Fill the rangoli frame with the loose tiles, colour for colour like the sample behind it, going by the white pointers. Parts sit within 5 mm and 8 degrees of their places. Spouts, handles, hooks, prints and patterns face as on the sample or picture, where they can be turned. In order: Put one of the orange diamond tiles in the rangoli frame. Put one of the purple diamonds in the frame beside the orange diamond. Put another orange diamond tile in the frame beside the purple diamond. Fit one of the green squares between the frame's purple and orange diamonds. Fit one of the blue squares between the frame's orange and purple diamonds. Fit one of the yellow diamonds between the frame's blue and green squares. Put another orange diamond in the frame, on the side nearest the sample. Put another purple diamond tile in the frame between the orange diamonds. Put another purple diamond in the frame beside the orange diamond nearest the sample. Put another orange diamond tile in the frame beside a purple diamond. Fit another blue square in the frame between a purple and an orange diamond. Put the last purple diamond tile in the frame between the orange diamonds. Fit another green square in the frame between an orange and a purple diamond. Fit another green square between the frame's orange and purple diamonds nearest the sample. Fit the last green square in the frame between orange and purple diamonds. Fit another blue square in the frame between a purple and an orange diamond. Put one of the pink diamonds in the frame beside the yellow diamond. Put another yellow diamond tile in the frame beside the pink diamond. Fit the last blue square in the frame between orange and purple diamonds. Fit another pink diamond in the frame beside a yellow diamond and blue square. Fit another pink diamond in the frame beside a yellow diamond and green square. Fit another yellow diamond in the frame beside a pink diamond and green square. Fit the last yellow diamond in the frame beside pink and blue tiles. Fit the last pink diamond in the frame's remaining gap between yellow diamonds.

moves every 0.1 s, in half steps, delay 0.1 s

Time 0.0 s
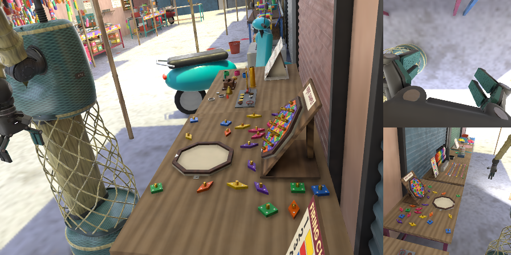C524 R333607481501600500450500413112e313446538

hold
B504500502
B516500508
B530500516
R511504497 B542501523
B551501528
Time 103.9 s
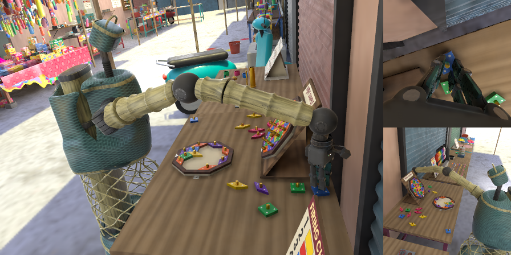C524 R587666464500600500426500433018e485583520

R499506502
R499500502
R499498502500500500482
hold
hold
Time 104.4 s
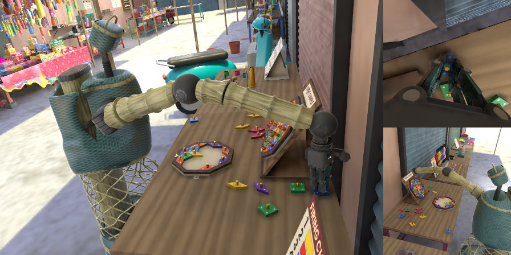C524 R587668464500600500426500433007e485583520

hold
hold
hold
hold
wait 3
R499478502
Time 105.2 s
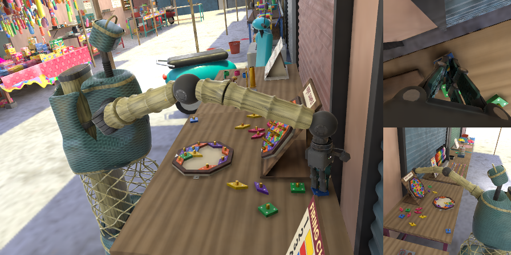C524 R587668464500600500426500433006e485583520

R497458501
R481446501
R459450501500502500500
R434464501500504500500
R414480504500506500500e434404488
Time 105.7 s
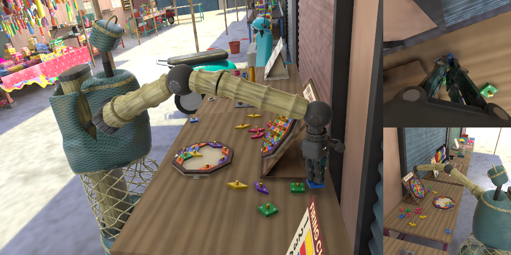C524 R579657464500600500425500434008e477569519

R400490508e425404487
R393494513501504503500e423410491
R392494520501506503500e426418499
R394496525e429424505
R395496535499504502500e431428511
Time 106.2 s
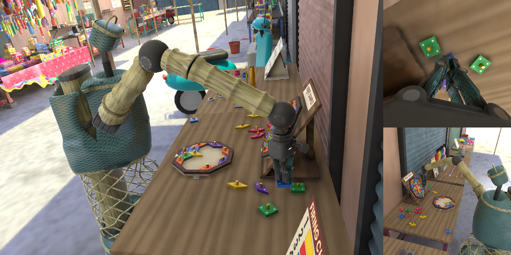C524 R550656468501600500422501437006e456544517

R399496541499506502500
R403496550
R408496558501504503500
R414496568501506503500
R420498573
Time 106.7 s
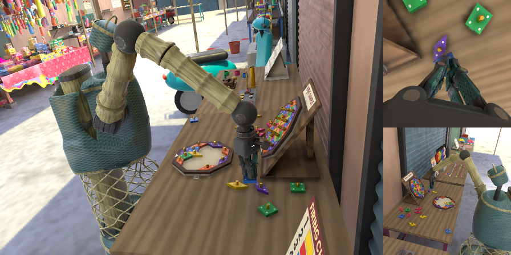C524 R524656483501600500419501441006e439526525

R426498580501504503500
R433498584501506503500e462454550
R440498591e467458553
R447498596499504502500e472462557
R452498599499504502500e476466562
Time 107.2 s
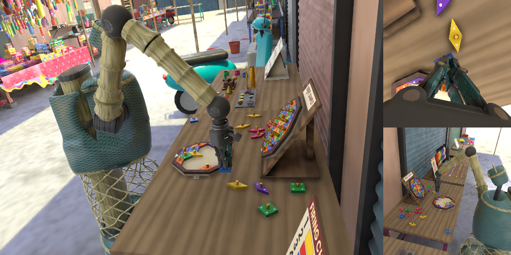C524 R506656506500600500417500444006e428514539

R459498598502504501500
R468500590502504501500
R476504575502504501500
R485516553502504501500
R492524532
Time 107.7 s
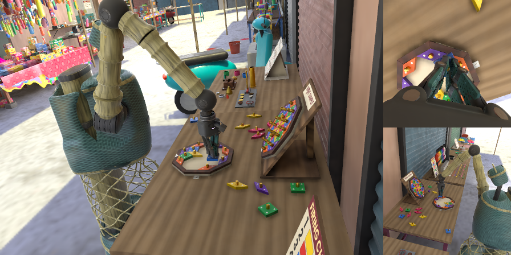C524 R497657528500600500415500448006e426508553

R498524512
R500518504
R502510501
R500504500
R500502500
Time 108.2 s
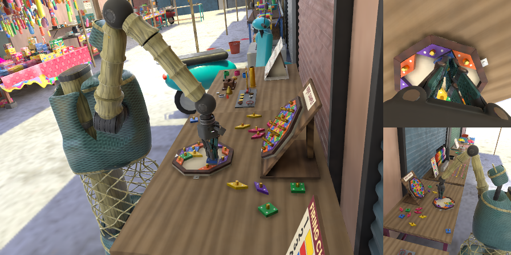C524 R497662530500600500415500448006e429509553

hold
hold
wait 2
R499504502
R500510500
R501514498498498499500
